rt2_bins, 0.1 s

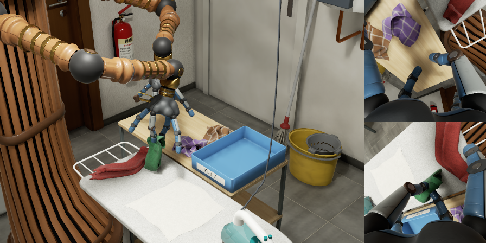R 594 1 1040, -9 -41 -91, 6 91 -42, 6, tips 0 0 176, 116 0 177, 0 25 175, -116 0 177. L 496 242 1038, 0 0 -100, -15 -99 0, 34, tips 0 27 179, 146 0 157, 0 -27 179, -146 0 158. Base. Camera 1538 -1377 2124, -44 74 -52, 87 50 -2

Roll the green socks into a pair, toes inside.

0 128 128 128 128 128 128 255 128 128 128 128 128 128 128 128 128 128 128 128 128 128 128 128 128 128 210 128 128 128 128 128 128 128 128 128 128 128 128 128 128 128
